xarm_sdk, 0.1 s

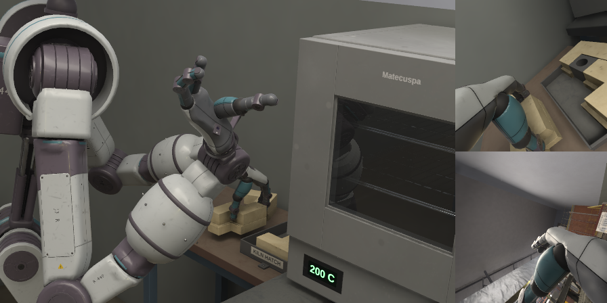R 253 -580 1410, 22 -80 56, -90 6 43, 119, tips 21 -14 152, 30 130 154, 6 130 155. L 567 34 885, -3 14 -99, -95 -30 -1, 93, tips 22 -2 154, 30 -116 155, 6 -115 154. Base. Camera -157 -1570 1642, 36 88 -31, 93 -37 3
right.set_servo_cartesian([253.2, -579.9, 1410.4, 37.8, -45.1, 57.6])
right.set_gripper_position(850)
right.move_thumb(21.3, -13.6, 151.9)
right.move_index(29.9, 129.6, 153.6)
right.move_middle(5.8, 130.3, 154.5)
left.set_servo_cartesian([567.3, 34.2, 885.2, -179.2, 8.5, -72.2])
left.set_gripper_position(661)
left.move_thumb(22.0, -2.2, 153.7)
left.move_index(30.0, -115.6, 154.8)
left.move_middle(6.2, -114.6, 154.4)
base.move(0.0, 0.0, 0.0)

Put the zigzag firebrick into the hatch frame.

right.set_servo_cartesian([252.8, -579.8, 1410.4, 37.8, -45.1, 57.6])
right.move_thumb(21.2, -13.5, 151.9)
right.move_index(30.0, 129.5, 153.6)
right.move_middle(5.7, 130.2, 154.5)
left.set_servo_cartesian([567.0, 34.0, 887.5, -179.6, 8.6, -73.2])
left.set_gripper_position(553)
left.move_thumb(22.5, -30.9, 152.8)
left.move_index(29.1, -97.2, 155.1)
left.move_middle(6.2, -105.3, 153.7)
